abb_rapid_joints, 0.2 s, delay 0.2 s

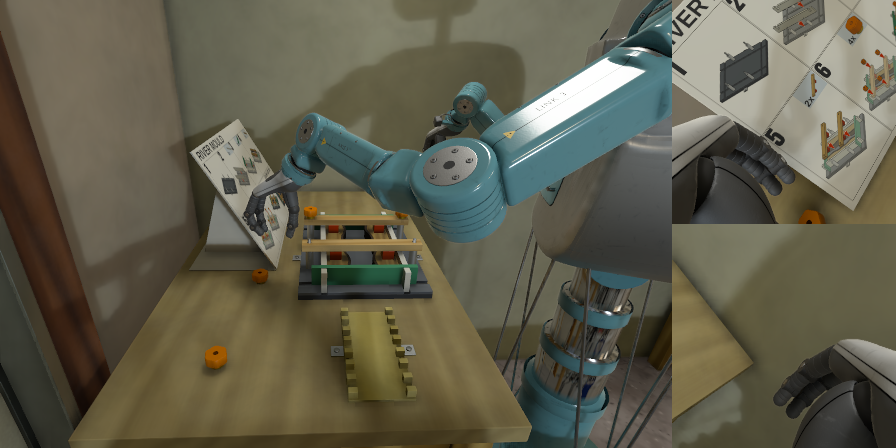R joints 15 7 -11 124 -24 -110 44, 428 -276 148, 1 -1 -100, 69 -73 1, 47, tips 15 15 124, 21 78 125, 4 78 126. L joints 50 35 -47 81 28 -68 44, 605 275 114, 0 -1 -100, -98 -18 0, 44, tips 15 -18 125, 21 -76 126, 4 -76 125. Torso joints 383. Base. Camera 186 809 431, 42 -81 -41, -88 -47 2
T_ROB_R: MoveAbsJ [15.0,6.8,-10.8,124.1,-24.1,-110.3,44.5], vmax, fine, tool0;
T_ROB_R: g_MoveTo 47.3;
T_ROB_R: Set_thumb [15.0,15.5,124.0];
T_ROB_R: Set_index [21.3,78.0,125.4];
T_ROB_R: Set_middle [3.9,77.7,125.7];
T_ROB_L: MoveAbsJ [50.2,34.6,-47.1,80.9,28.4,-68.2,44.3], vmax, fine, tool0;
T_ROB_L: g_MoveTo 43.6;
T_ROB_L: Set_thumb [15.5,-17.6,124.5];
T_ROB_L: Set_index [21.0,-76.1,125.8];
T_ROB_L: Set_middle [3.7,-76.5,125.4];
Set_torso [382.6];
Set_base [0.0,0.0,0.0];

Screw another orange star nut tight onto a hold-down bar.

T_ROB_R: g_MoveTo 47.8;
T_ROB_R: Set_thumb [14.5,15.4,124.0];
T_ROB_R: Set_index [20.7,78.2,125.3];
T_ROB_R: Set_middle [3.8,77.8,125.6];
T_ROB_L: MoveAbsJ [50.1,27.9,-46.5,64.9,18.9,-64.2,54.3], vmax, fine, tool0;
T_ROB_L: g_MoveTo 43.8;
T_ROB_L: Set_thumb [15.7,-17.5,124.4];
T_ROB_L: Set_index [20.9,-76.1,125.8];
T_ROB_L: Set_middle [3.7,-76.4,125.4];
Set_base [0.1,-0.1,0.0];
